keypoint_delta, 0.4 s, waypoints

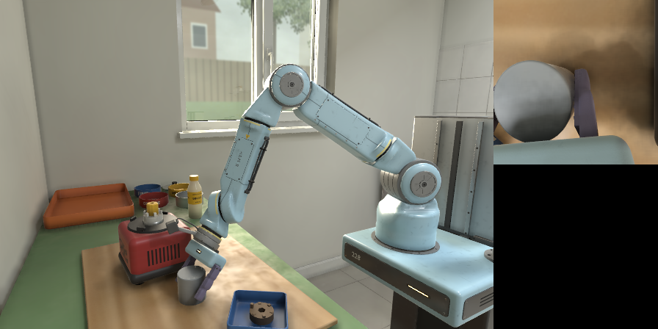R -150 380 627, -51 74 -45, -65 0 76, 72. Base. Camera 1277, 0 18 98, 100 1 0

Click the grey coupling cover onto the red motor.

R501501500472499530524498470
